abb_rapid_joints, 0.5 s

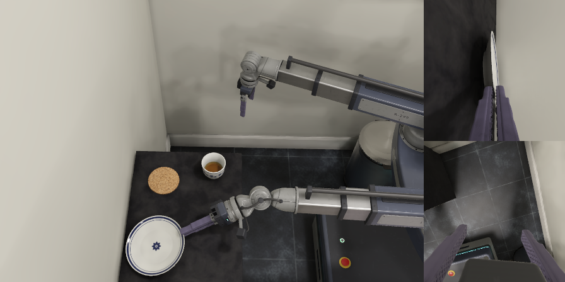R joints 20 108 108 0 -90 2, 630 -384 748, 1 0 -100, -37 -93 0, 80. L joints -3 59 101 -52 -28 -35, 824 220 916, 90 33 -30, 28 10 96, 5. Torso joints 498. Camera 722 825 2270, 2 -56 -83, -100 -3 -1
T_ROB_R: MoveAbsJ [20.3,107.7,107.7,0.0,-89.6,1.7], vmax, fine, tool0;
T_ROB_R: g_MoveTo 80.0;
T_ROB_L: MoveAbsJ [-2.8,59.5,101.2,-51.6,-28.3,-34.8], vmax, fine, tool0;
T_ROB_L: g_MoveTo 4.6;
Set_torso [497.5];

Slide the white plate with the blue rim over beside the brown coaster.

T_ROB_L: MoveAbsJ [-9.1,34.9,75.8,-55.8,-31.2,-30.0], vmax, fine, tool0;
T_ROB_L: g_MoveTo 0.4;
